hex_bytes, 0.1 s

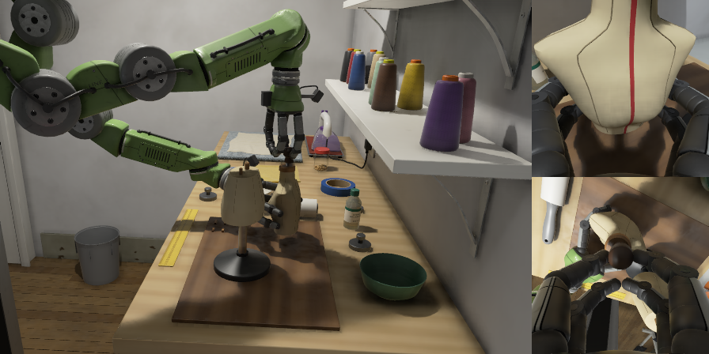R 46 263 942, 0 100 0, 37 0 -93, 22, tips 18 -18 147, 18 20 147, -18 9 144, -18 -7 143. L 63 415 949, 84 28 -46, -48 -1 -88, 86, tips 18 53 146, 18 -49 146, -18 -45 146, -18 46 147. Base. Camera 1410, 1 33 94, 100 -4 0

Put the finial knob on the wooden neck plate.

7FF7FF81B800800800F15800800800800800800800800800800800800800800800800800800706800800800800800800800800800800800800800800800
